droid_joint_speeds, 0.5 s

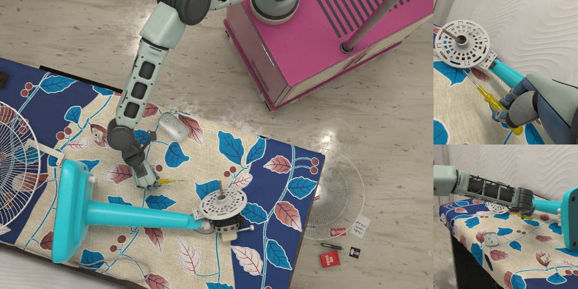R joints -4 49 31 70 40 47 -83, 958 355 69, -7 34 -94, 14 94 32, 9, tips 16 27 105, 16 49 107, 4 46 106, -10 43 102, -17 36 86. Camera 784 449 1352, -4 -9 -100, -88 47 0

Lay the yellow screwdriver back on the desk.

[-0.01, 0.04, 0.02, -0.02, 0.01, -0.04, -0.04, 1.00, 0.000, 0.000, 0.000, 0.000, 0.000, 0.000, 0.000, 0.000, 0.000, 0.000, 0.000, 0.000, 0.000, 0.000, 0.000]
